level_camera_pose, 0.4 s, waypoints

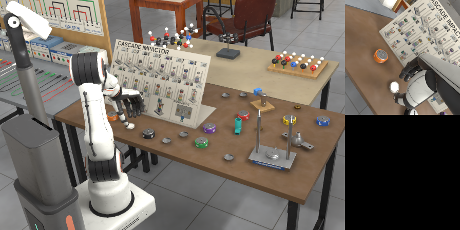R -282 1028 1691, 16 99 -1, 24 -2 97, 50, tips 21 31 177, 30 102 178, 6 102 178, -18 103 173, -39 106 155. Base. Camera 1083, -4 52 85, 100 7 0
R429757673516599499524498597050t500500500i500500500m500500500r500500500l500500500 B500500500

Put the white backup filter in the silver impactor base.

R429759673515599499524497597050m500499501l500501500
